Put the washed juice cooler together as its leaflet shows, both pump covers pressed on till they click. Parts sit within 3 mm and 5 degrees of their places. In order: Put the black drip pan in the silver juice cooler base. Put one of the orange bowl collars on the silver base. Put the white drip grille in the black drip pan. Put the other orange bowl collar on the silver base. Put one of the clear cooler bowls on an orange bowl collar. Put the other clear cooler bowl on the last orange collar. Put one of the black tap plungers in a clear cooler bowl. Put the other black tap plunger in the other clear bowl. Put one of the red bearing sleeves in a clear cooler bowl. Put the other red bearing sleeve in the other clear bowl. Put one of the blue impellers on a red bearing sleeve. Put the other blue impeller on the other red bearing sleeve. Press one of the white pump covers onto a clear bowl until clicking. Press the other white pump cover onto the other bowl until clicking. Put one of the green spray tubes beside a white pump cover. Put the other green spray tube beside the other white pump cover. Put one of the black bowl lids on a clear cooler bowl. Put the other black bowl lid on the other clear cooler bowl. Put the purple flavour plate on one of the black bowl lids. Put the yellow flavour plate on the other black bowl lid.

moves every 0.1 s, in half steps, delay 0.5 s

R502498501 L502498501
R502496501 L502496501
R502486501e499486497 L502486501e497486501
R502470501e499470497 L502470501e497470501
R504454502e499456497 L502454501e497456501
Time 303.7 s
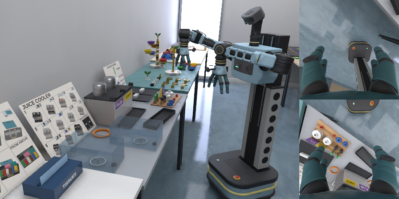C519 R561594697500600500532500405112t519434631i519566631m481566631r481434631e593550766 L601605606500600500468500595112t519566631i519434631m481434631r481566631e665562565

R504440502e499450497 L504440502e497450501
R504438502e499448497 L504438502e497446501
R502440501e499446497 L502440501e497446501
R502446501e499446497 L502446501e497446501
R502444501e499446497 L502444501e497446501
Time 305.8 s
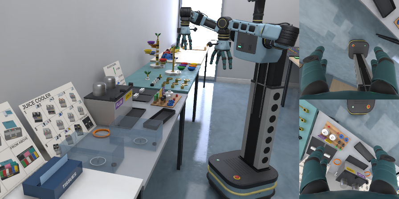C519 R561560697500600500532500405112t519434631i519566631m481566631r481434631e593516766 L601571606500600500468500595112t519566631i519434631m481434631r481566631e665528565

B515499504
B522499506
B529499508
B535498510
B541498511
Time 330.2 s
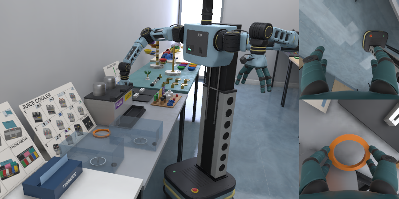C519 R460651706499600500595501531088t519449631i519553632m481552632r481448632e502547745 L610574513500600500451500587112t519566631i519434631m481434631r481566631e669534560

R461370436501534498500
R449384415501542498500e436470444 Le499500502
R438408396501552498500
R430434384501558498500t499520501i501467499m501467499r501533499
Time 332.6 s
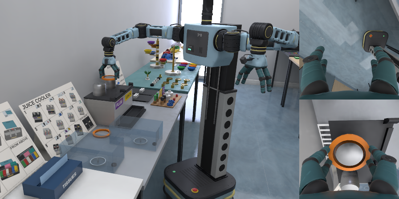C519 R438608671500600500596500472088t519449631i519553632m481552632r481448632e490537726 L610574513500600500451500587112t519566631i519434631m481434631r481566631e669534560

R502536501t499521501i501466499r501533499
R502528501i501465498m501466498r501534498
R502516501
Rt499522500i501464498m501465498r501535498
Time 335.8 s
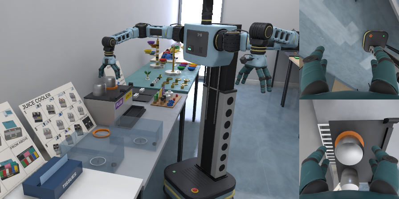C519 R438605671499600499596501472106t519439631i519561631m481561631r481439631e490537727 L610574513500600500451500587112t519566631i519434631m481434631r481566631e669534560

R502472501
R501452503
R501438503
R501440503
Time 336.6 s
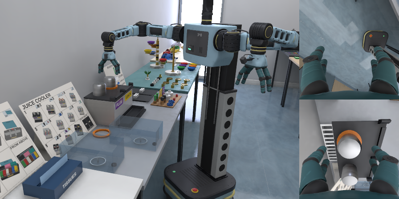C519 R438597671500600500596500472106t519439631i519560631m481561631r481439631e490535727 L610574513500600500451500587112t519566631i519434631m481434631r481566631e669534560

hold
hold
B502501500
B507505500
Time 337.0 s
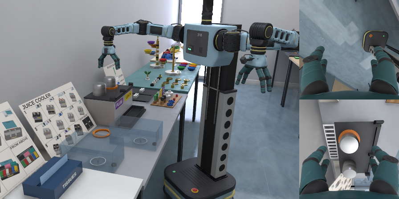C519 R438590671500600500596500472106t519439631i519560631m481561631r481439631e491532727 L610574513500600500451500587112t519566631i519434631m481434631r481566631e669534560

B515510500
B524515500
B532520500
B539524500
B544528501
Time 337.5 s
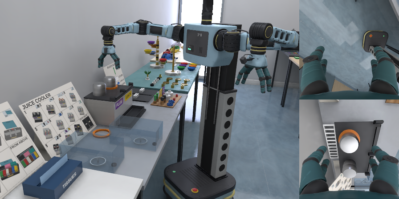C519 R438589671500600500596500472106t519439631i519560631m481561631r481439631e491532727 L610574513500600500451500587112t519566631i519434631m481434631r481566631e669534560

R500500500 B549531501
B553533500
B556535500
B558537500
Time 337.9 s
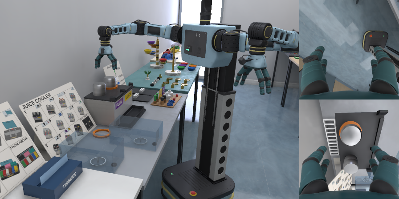C519 R433589662500600500596500472106t519439631i519560631m481561631r481439631e485532717 L605574503500600500451500587112t519566631i519434631m481434631r481566631e663534550

B559537500
B558536501
B556535501
B553533500
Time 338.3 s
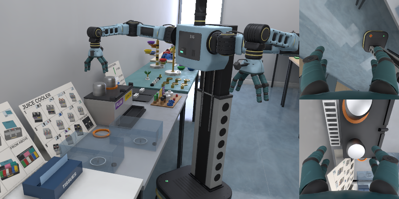C519 R421589640500600500596500472106t519439631i519560631m481561631r481439631e473532695 L593574481500600500451500587112t519566631i519434631m481434631r481566631e652534528

B548531500
B543528500
B537523500
B530519500
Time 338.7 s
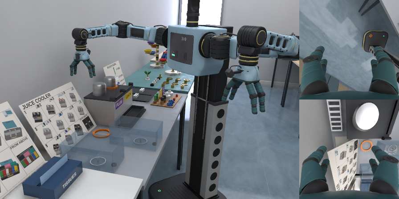C519 R407590613500600500596500472106t519439631i519560631m481561631r481439631e459532669 L579574455500600500451500587112t519566631i519434631m481434631r481566631e638534502

B522514501
B514509500
B507504500
hold
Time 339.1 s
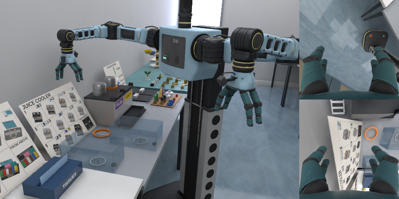C519 R395590591500600500596500472106t519439631i519560631m481561631r481439631e447532647 L567574432500600500451500587112t519566631i519434631m481434631r481566631e626534480

hold
hold
hold
hold
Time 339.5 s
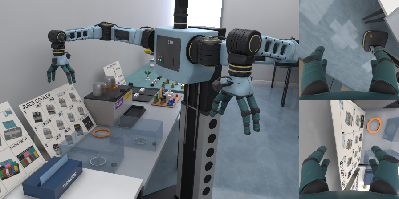C519 R389590580500600500596500472106t519439631i519560631m481561631r481439631e442532637 L562574422500600500451500587112t519566631i519434631m481434631r481566631e621534470

hold
hold
hold
R505502518t500504499i500494500m500494500r500506500
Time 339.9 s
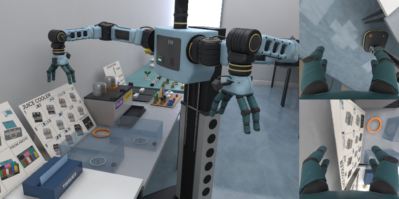C519 R389589580500600500596500472106t519439631i519560631m481561631r481439631e441532636 L562574422500600500451500587112t519566631i519434631m481434631r481566631e620534469

R507506536t500504499
R512512569t500505500i500494500m500494500r500505500
R516516598t500502500i500498500m500498500
R520522624t500508502i500489502m500489502r500511502
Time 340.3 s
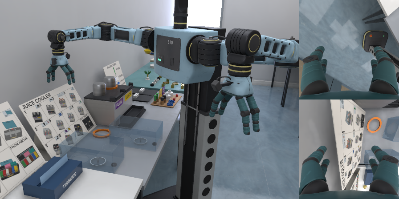C519 R389590580500600500596500472106t519439631i519560631m481561631r481439631e441532636 L561574422500600500451500587112t519566631i519434631m481434631r481566631e620534469

R522524638t500503500i500498500m500498500r500502500
R523526645t500506501i500490501m500490501r500509501
R525526646t500499499i500503499m500503499r500497499
R525526646
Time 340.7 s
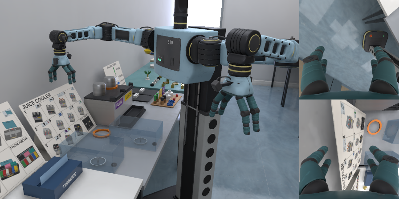C519 R390591585500600500596500472096t519443631i519555631m481555631r481445631e443533640 L561574421500600500451500587112t519566631i519434631m481434631r481566631e620534469

R525526646
R525528646
R526534644
R524548639
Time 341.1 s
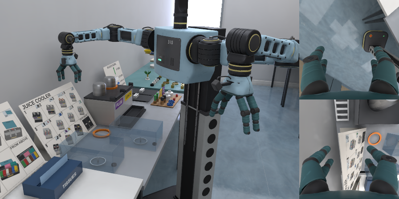C519 R393595608499600500596500472084t519449632i519549632m481549632r481451632e453537655 L562574422500600500451500587112t519566631i519434631m481434631r481566631e620534469

R521562631e545512521
R518576614e529514513
R515582591
R512574561
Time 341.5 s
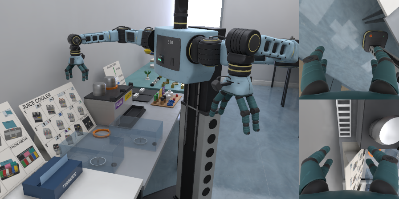C519 R397600633500600499596500472088t519448631i519552631m481552631r481448631e466540666 L561574422500600500451500587112t519566631i519434631m481434631r481566631e620534469

R506556534
R502532514
R502514505
hold
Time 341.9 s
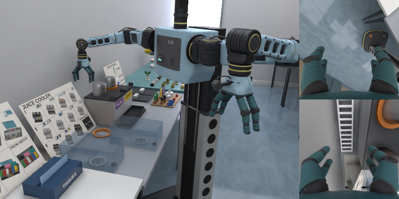C519 R400610656500600499596500472089t519447631i519552631m481552631r481448631e474542671 L562574422500600500451500587112t519566631i519434631m481434631r481566631e620534469

R502500501500498500500
hold
hold
hold
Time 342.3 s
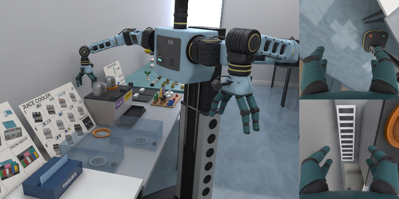C519 R402621664500600500596500472089t519447631i519552631m481552631r481448631e474542670 L561574422500600500451500587112t519566631i519434631m481434631r481566631e620534469

hold
hold
R503500499
R502500496
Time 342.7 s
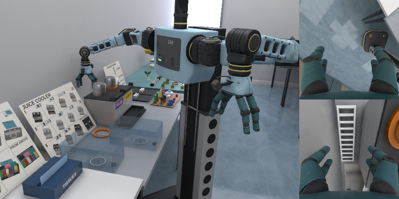C519 R402621665500600500596500473089t519447631i519552631m481552631r481448631e474542670 L562574422500600500451500587112t519566631i519434631m481434631r481566631e620534469

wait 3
R502516501
R499538502500502500500
R497564503
R493582501
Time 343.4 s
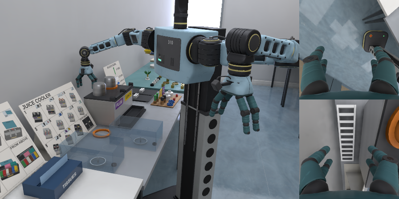C519 R402621664500600500596500473089t519447631i519552631m481552631r481448631e474542670 L561574422500600500451500587112t519566631i519434631m481434631r481566631e620534469

R492592503
R494594504
R494596504501502503500
R495596502
R497588501
